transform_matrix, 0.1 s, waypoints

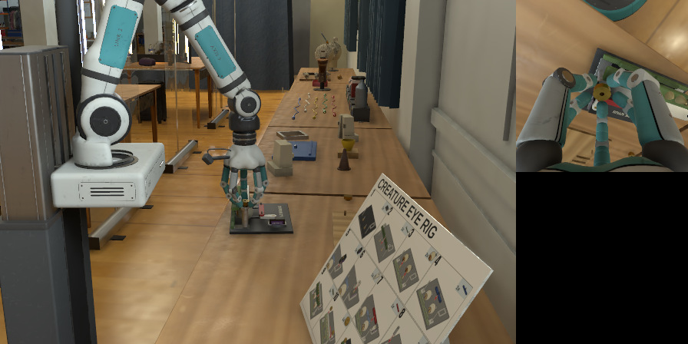R 382 103 88, 0 0 -100, 53 85 0, 33, tips 0 -25 147, 23 -8 146, 14 20 147, -14 20 146, -23 -7 147. Base. Camera 401 -1312 551, 1 96 -26, 100 -1 0
matrix: -0.847 0.532 0.000 0.382 0.532 0.847 -0.001 0.103 -0.001 -0.001 -1.000 0.088; gripper: 0.033; thumb: 0.000 -0.025 0.147; index: 0.023 -0.008 0.146; middle: 0.014 0.020 0.147; ring: -0.014 0.020 0.146; little: -0.023 -0.007 0.147
base: 0.000 0.000 0.000

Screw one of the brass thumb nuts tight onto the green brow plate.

matrix: -0.961 -0.278 -0.001 0.382 -0.278 0.960 -0.003 0.103 0.001 -0.002 -1.000 0.088; thumb: 0.000 -0.024 0.146; little: -0.024 -0.007 0.147
